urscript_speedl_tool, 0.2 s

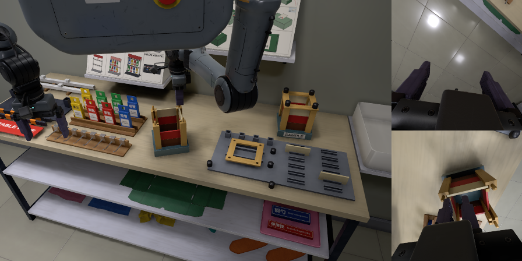R -70 574 943, 0 100 0, 13 0 -99, 20. L -446 505 645, 0 100 0, 99 0 12, 94. Base. Camera 1555, -1 61 79, 100 1 0

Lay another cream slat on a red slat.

speedl(in_tool([0.213, 0.079, 0.058, 0.00, -0.02, 0.19]), a=5) # right
rq_move(201) # right
speedl(in_tool([0.000, 0.000, 0.000, 0.00, 0.00, 0.00]), a=5) # left
rq_move(0) # left
set_base([0.000, 0.000, 0.00])
